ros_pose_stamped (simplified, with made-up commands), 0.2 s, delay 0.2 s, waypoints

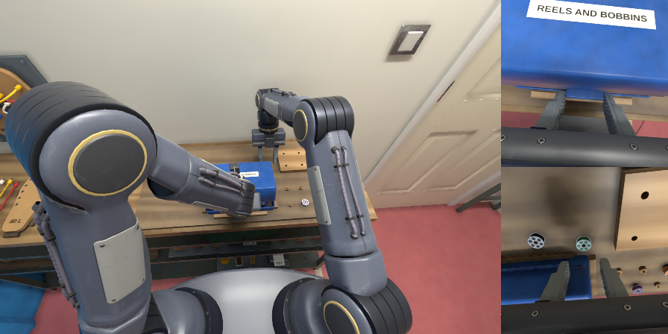R 542 -105 74, -38 0 -93, 0 -100 0, 40. L 363 4 87, 38 0 -93, 0 -100 0, 49. Base. Head -4 53. Camera 47 -6 716, 59 -4 -80, -7 -100 0
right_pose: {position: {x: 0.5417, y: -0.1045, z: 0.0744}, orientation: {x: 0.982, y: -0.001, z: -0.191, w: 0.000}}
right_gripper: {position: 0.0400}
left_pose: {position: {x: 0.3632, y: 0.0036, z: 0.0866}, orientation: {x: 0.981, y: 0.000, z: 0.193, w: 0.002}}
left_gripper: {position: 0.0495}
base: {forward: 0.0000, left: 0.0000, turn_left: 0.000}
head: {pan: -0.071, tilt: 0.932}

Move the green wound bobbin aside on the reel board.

right_pose: {position: {x: 0.5417, y: -0.1045, z: 0.0364}, orientation: {x: 0.982, y: -0.001, z: -0.189, w: -0.001}}
left_pose: {position: {x: 0.3646, y: 0.0042, z: 0.0872}, orientation: {x: 0.982, y: 0.000, z: 0.187, w: -0.002}}
left_gripper: {position: 0.0396}
base: {forward: 0.0001, left: 0.0001, turn_left: 0.000}
head: {pan: -0.068, tilt: 0.930}
